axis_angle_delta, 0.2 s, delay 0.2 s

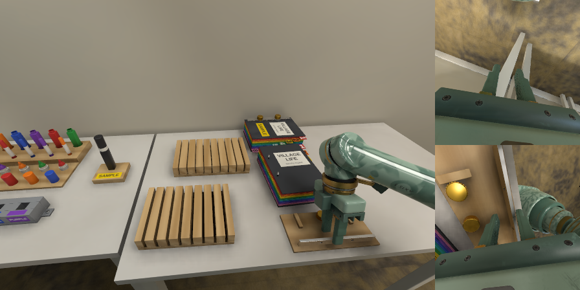R 347 -346 881, -38 4 -93, -92 11 38, 32. L 293 149 662, 19 -22 -96, 8 97 -21, 28. Base. Head -12 37. Camera 171 -19 1337, 78 -17 -60, -21 -98 0

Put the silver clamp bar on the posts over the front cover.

right position: 0.1 -0.1 1.6; rotation: -0.12 -0.99 0.00 4.8
left position: 0.0 0.0 0.0
base: 0.0 0.0 0.0
